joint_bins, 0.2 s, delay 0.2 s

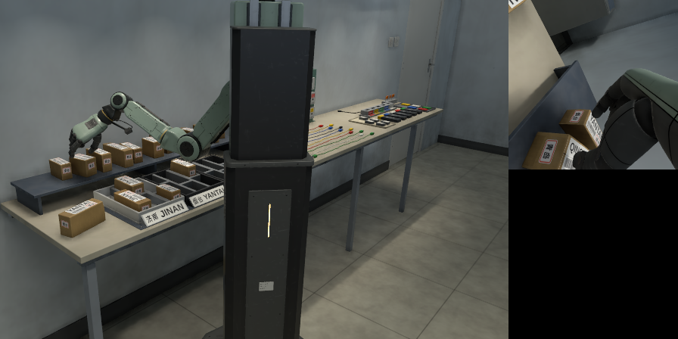R joints -57 33 85 28 -77 -82, 392 651 109, 42 38 -82, -66 75 0, 39, tips 20 16 149, 19 96 150, 8 52 89, -13 48 79. Torso joints 673. Base. Camera -1389 237 666, 93 -14 -34, -14 -99 3

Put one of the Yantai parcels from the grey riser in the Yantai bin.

125 144 98 128 142 124 87 128 128 128 128 128 128 128 128 128 128 128 128 128 128 128 128
